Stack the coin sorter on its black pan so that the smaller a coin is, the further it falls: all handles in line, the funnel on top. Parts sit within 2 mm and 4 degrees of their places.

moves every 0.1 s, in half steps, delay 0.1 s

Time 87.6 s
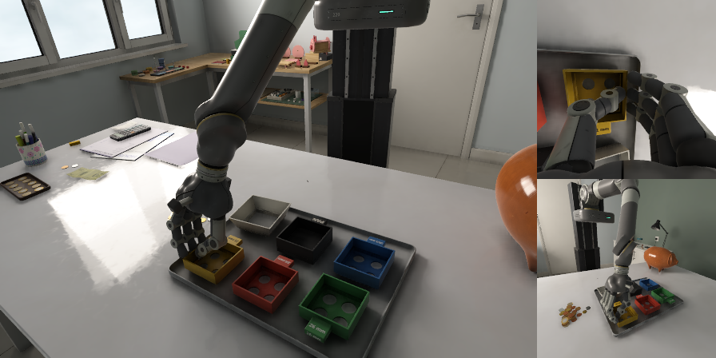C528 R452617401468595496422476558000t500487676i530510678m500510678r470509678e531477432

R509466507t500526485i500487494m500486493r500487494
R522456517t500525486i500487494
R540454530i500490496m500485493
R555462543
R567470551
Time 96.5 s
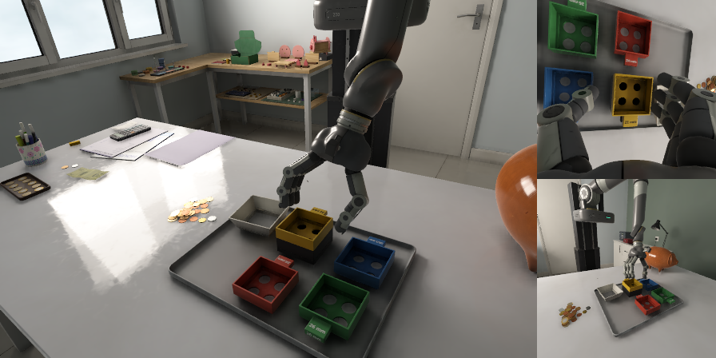C528 R518599399458587475419476554096t500439676i530559678m500559678r470559678e564443434

R575516451467498502500
R563522458470498501500
R548530468477498501500
R531530479483498500500
R515526490489498500500
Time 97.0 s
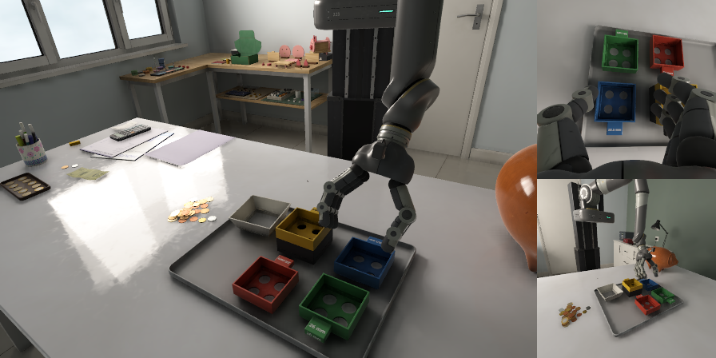C528 R536604386457576452419490558096t500439676i530559678m500559678r470559678e565453431

R506516498t500497500i500503500m500503500r500503500
R500506500
hold
hold
hold
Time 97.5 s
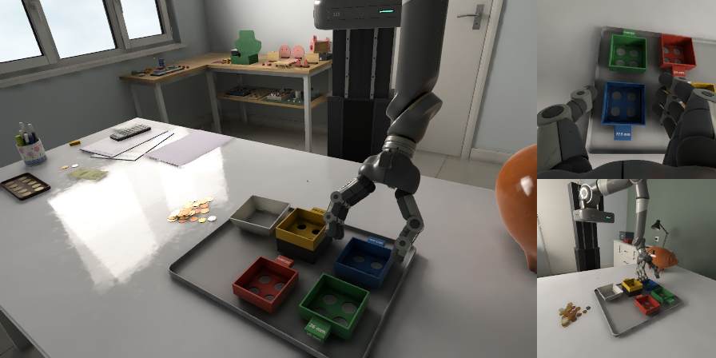C528 R538607385457574448419493558101t500437676i530561678m500561678r470561678e566458430

hold
R498516501
R498532501
R498540501
R500540500t500506500i500496500m500496500r500496500
R500530500t500507500i500489500m500490500r500490500
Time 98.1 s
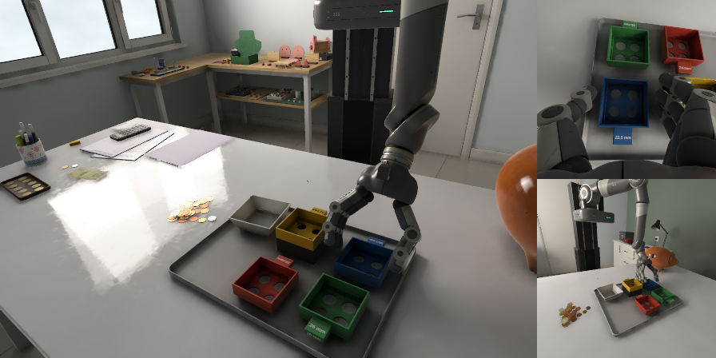C528 R538614385457574448419493558101t500437676i530561678m500561678r470561678e566464428

R500518500t500506500i500490500m500490500r500495500
Ri500495500m500496500r500495500
Rt500497500i500501500m500501500r500499500
R500500500t500509500i500496500m500495500r500494500
Rt500521498i500490499m500488499r500488499
Rt500530497i500485499m500483499r500484499
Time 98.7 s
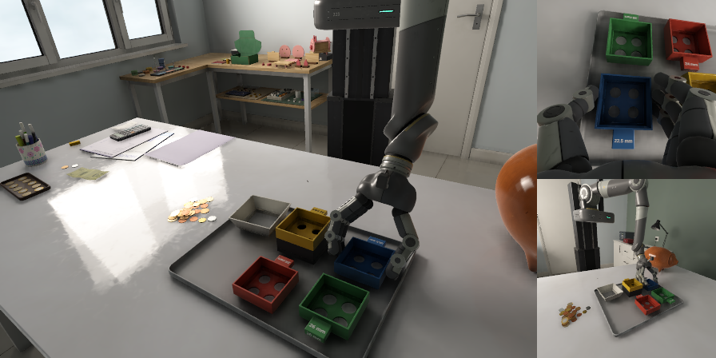C528 R538618385457574448419493558090t500441676i530553678m500555678r470553678e565468428

Rt500526497
R500498500i500491499m500480498r500482498
R500490500t500518498i500498500m500484499r500486499
R498478501t500512499i500503500m500488499r500489499
R497460503t500508500i500506501m500489500r500491500
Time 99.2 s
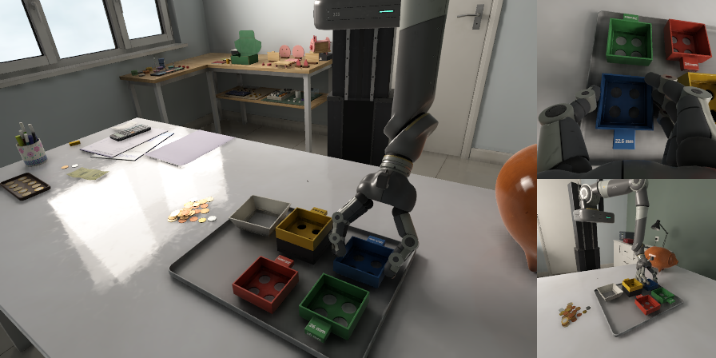C528 R538617385457574448419493558086t500445676i530537677m500555678r470553678e565467428

R492444507t500506500i500507501m500491500r500492500
R483438511t500505500m500492500r500493500
R473440519t500507500m500491500r500492500
R460448529t500511499i500500499m500489499r500491499
R445456536t500514499i500498499m500488499r500490499
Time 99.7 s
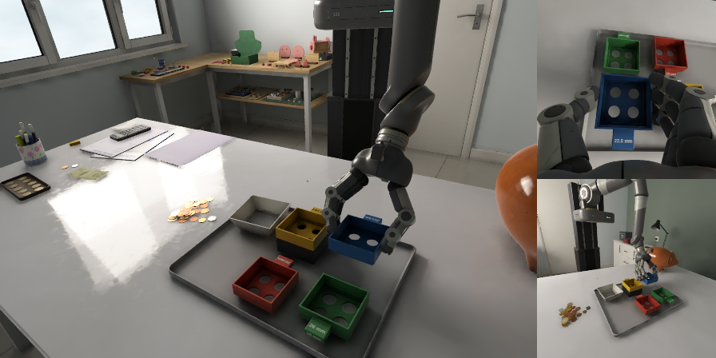C528 R535603387457574448418493557088t500443676i530545678m500554678r470552678e563453431

R434466545t500515499i500497499
R428476552i500498500m500489499
R429486549501498502500t500513499i500499500
R438496544i500501500m500490499r500491499
R455512533t500511500r500492500
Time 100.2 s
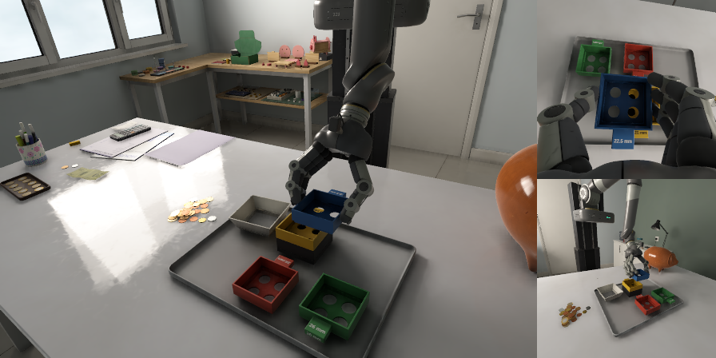C528 R517594400457574448418493557087t500443676i530542677m500553678r470552678e548444435

R471526520t500510500m500491500
R486528508i500501501
R497522503
Rt500511499m500490499
R500502500
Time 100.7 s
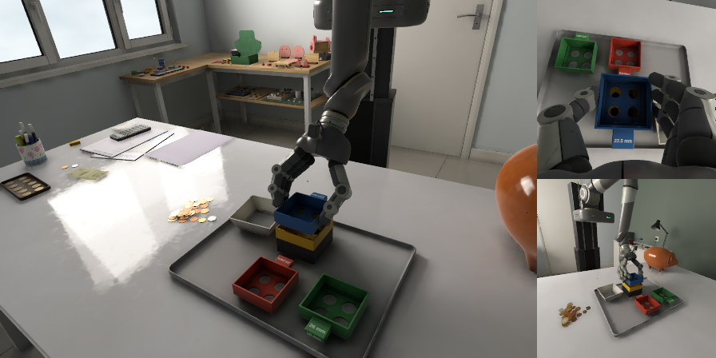C528 R510600405457574448418492557087t500443676i530544678m500554678r470552678e541450434

Rt500512499r500491499
Rt500512500
Rt500511500
Rt500510500m500491500r500492500
hold
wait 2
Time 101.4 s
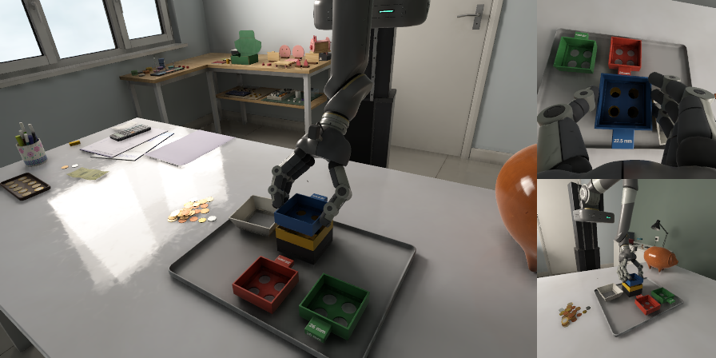C528 R510600405457574448418492557087t500443676i530544678m500553678r470552678e541450434

R500502500
R500506500502498499500
R500510500
R500510500
R500510500
R500510500
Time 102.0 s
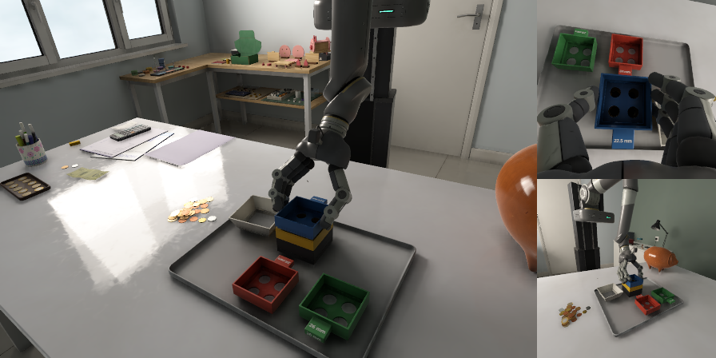C528 R510602405458574448418492556087t500443676i530544678m500553678r470552678e541452434

hold
hold
hold
R498502501t500509500m500493500r500494500
Rt500503500m500498500r500498500
R499502503t500499500i500501500m500501500r500501500
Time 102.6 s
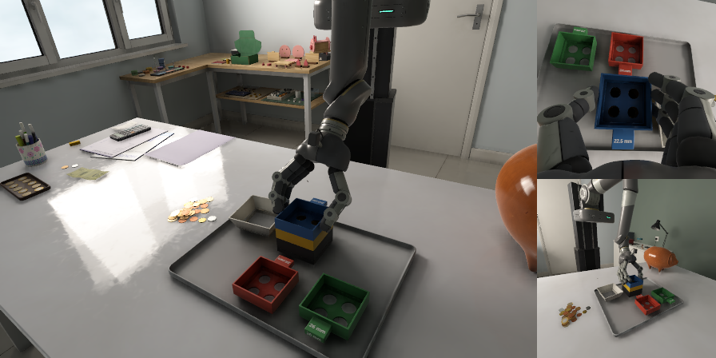C528 R510603405458574448418492556088t500443676i530544678m500554678r470552678e540453433

Rt500498500i500503500m500502500r500502500
Rt500497500i500504500m500503500r500503500
Rt500496500i500505500m500504500r500505500
Rt500492500i500516500m500507500r500508500
Rt500494500m500505500
Rt500498500
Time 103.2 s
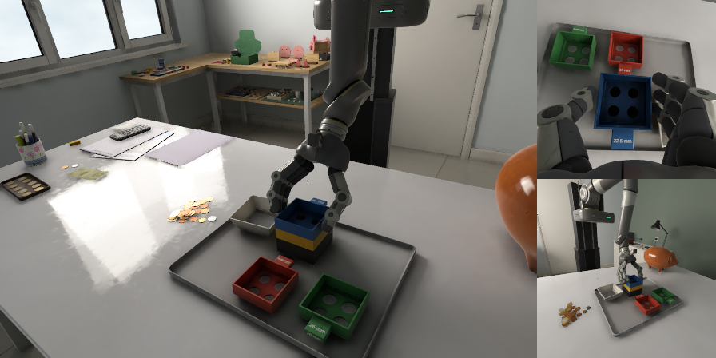C528 R510604405458574448418492556100t500436676i530554678m500560678r470559679e540454433

Rt500501500
R500498500
R502484499
R501470497
R492462486498500501500
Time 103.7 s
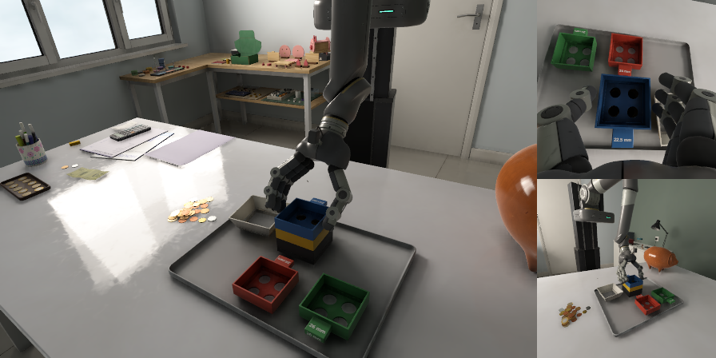C528 R510601405458574448418492556102t500436676i530561678m500561678r470561678e540452434

R480464471
R465478449498502501500e498482507
R452492431e494500502
R445506420498500501500e489516498
R443514419496500501500
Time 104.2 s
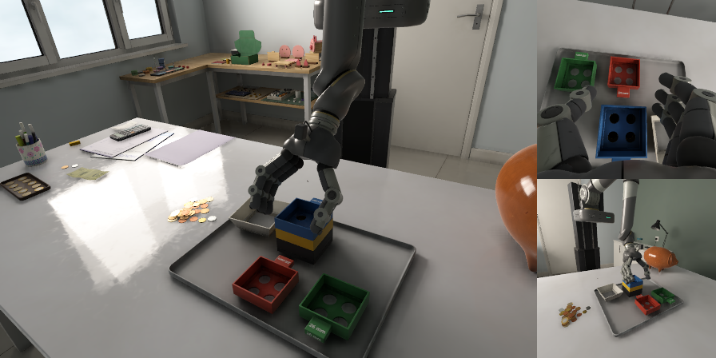C528 R501595392457573447418493557102t500436676i530561678m500561678r470561678e540446436

R443522421
R447528424498502501500
R457534440498502501500
R470536456498500501500
R482530477
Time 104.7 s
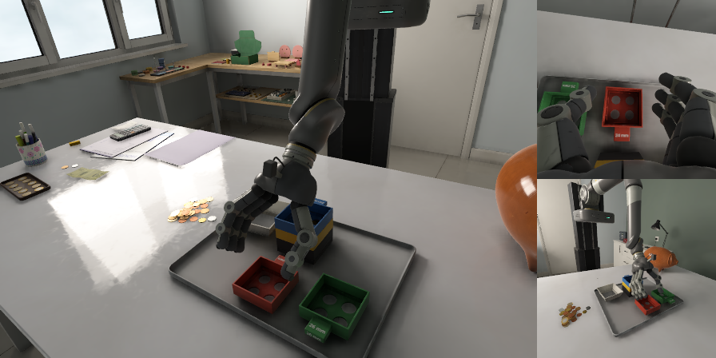C528 R487603372455572446419493558102t500436676i530561678m500561678r470561678e535458433

R493522492498500501500
R500512500
hold
hold
R500516500
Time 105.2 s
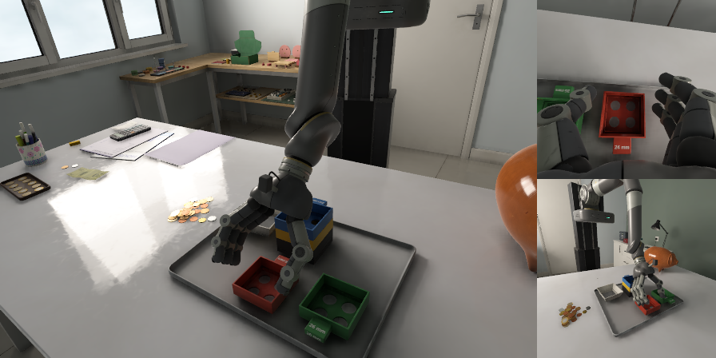C528 R485607370455571446419493558102t500436676i530561678m500561678r470561678e534464433

R500532500
R501542502e500542494
R500540500t500506500i500496500m500496500r500497500e504540494
R500532500i500489500m500490500r500490500
R501520502t500506500
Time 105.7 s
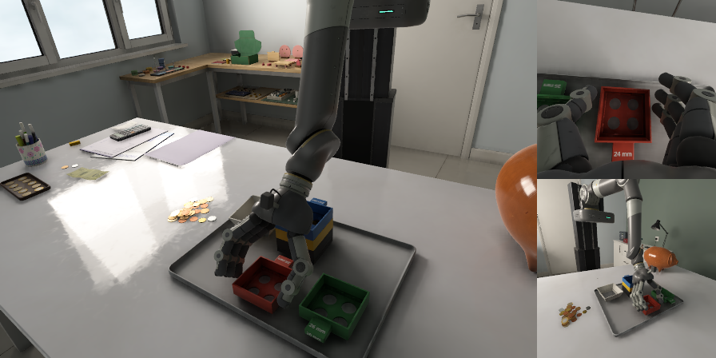C528 R485616370455571446419493558098t500438676i530560678m500560678r470560678e534472431

Rt500503500i500495500m500495500r500496500
Rt500498500i500497500m500501500r500497500
Rt500508501i500496500m500495500r500496500
Rt500521499i500490499m500489499r500489499
R499500498t500531496i500485498m500483498r500485498
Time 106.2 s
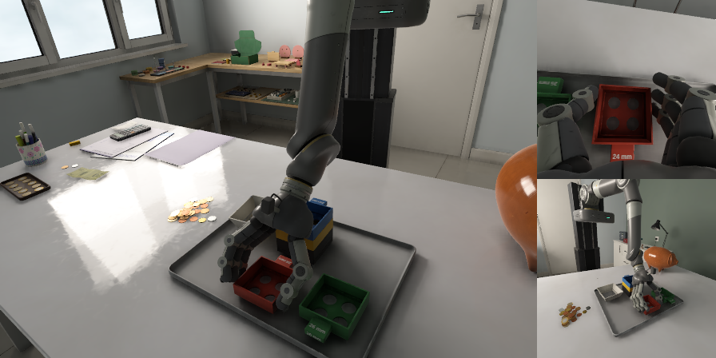C528 R485618370455571446419493558089t500441676i530550678m500554678r470552678e534474431

Rt500527497i500488499
R500498500i500491499m500480498r500481498
R501490502t500517498i500499500m500484499r500485499
R501476502t500511500i500504501m500487500r500488500
R501456502t500507500i500507501m500489500r500490500
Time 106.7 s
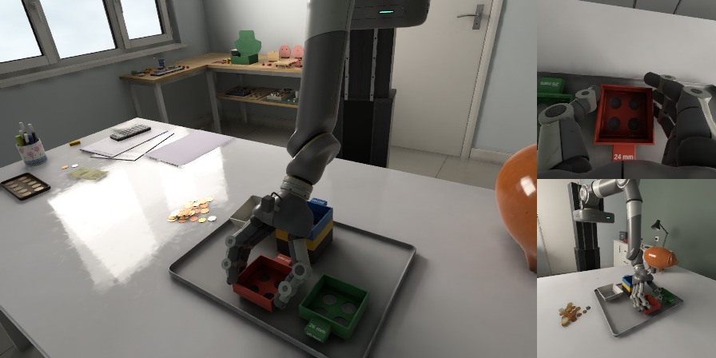C528 R486616370455571446419493558086t500445676i530537677m500555678r470553678e534473431

R502438506t500505500i500507501m500490500r500492500
R506426510t500504500m500492500
R511422517t500507499i500502500m500490499r500492499
R518428523t500512499i500499500m500489499r500490499
R523438532t500515499i500497500m500488499r500490499e517436515
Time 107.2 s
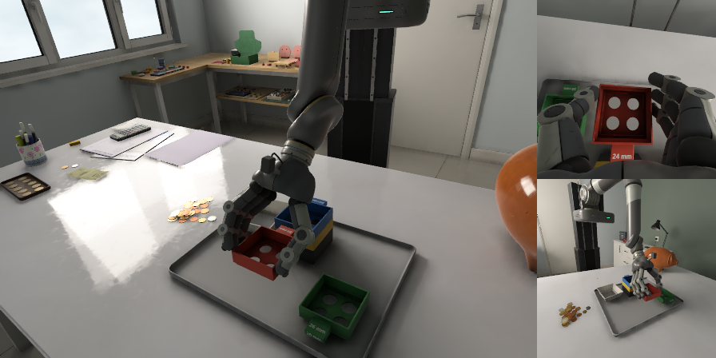C528 R487598373455571445419493558087t500442676i530544678m500553678r470551678e535456434

R529452540m500489500e520446514
R534464549498500501500t500513500i500499500m500490500e518456512
R540476559499498503500t500512500r500492500
R546484568t500510500i500501500m500491500
R549494571i500502500r500493500
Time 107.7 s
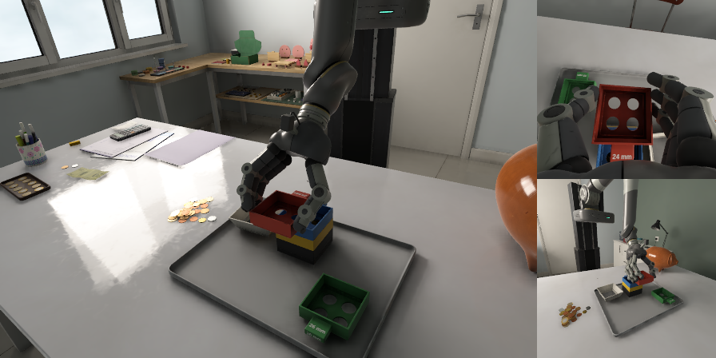C528 R497587387455570445418493557087t500443676i530542678m500553678r470551678e539442438

R548506567t500509500
R535520551
R521530532t500510500r500492499
R510530515t500511500
R503522503i500499500m500490499
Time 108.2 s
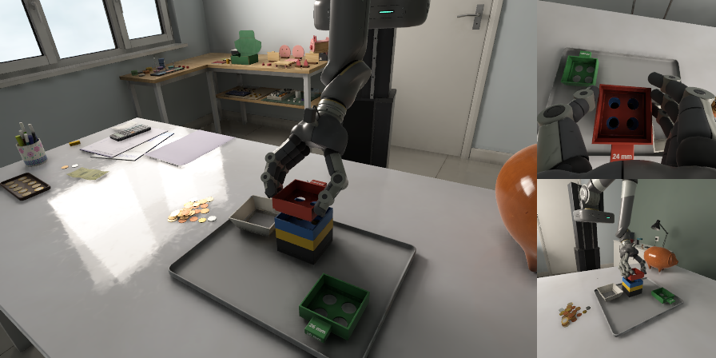C528 R507591401455570445418493557087t500442676i530543678m500553678r470551678e541443437

R500512500
hold
R500500500
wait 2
R499502498504498500500
R499506498507498502500
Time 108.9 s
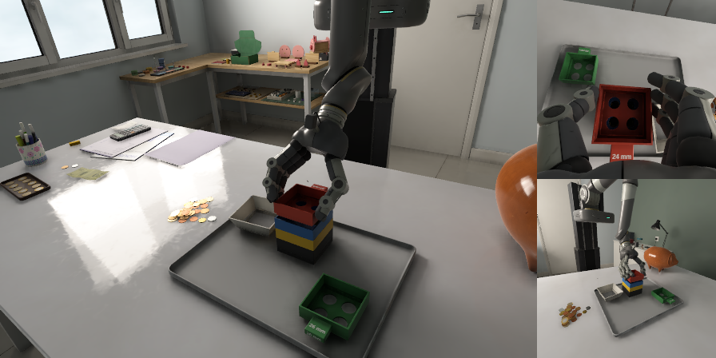C528 R507593401455570445418493557087t500442676i530543678m500553678r470551678e541446436

R499508498t500510500i500501500m500491500
R502510499502500499500
R501510502
R500510500t500511500
R500506500
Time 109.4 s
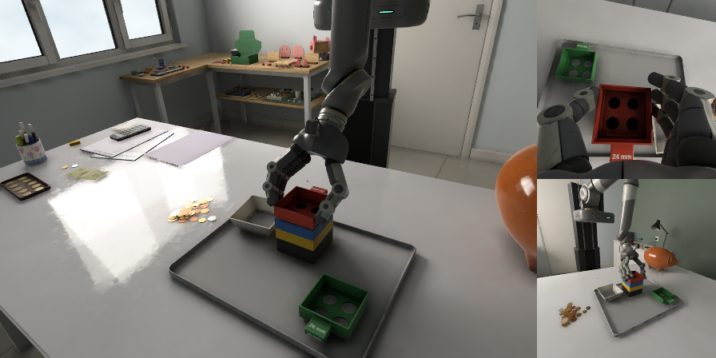C528 R507596401455572447418490556087t500442676i530543678m500553678r470551678e542447435

Rt500512500i500499500
hold
hold
Rt500506500m500495500r500496500
R498502501t500499500i500501500m500499500r500499500
Rt500498500i500502500m500501500r500501500
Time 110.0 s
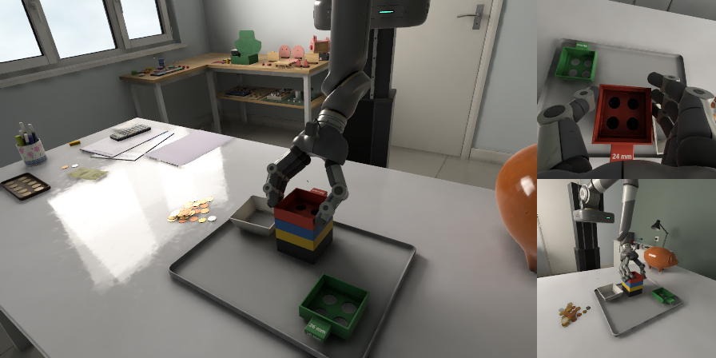C528 R507596401455572446418491556087t500442676i530543678m500553678r470552678e541448435

Rt500497500i500504500m500503500r500503500
Rt500497500i500505500m500504500r500504500
Rt500492500i500513500m500508500r500509500
Rt500494500i500516500m500506500
Rt500498500
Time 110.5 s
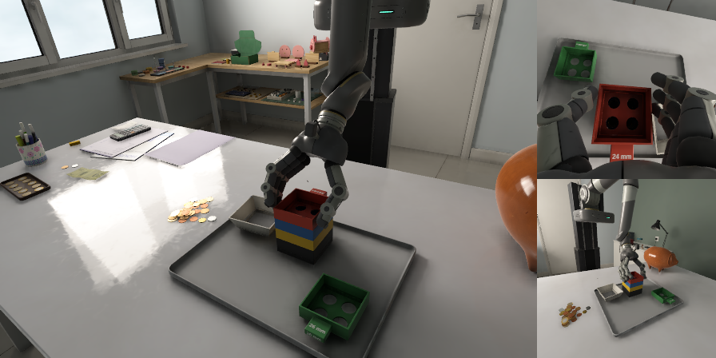C528 R507597401455572447418491556099t500437676i530551678m500559678r470558678e541448435

hold
R500498500
R502484499
R502466499
R504442499e516444519
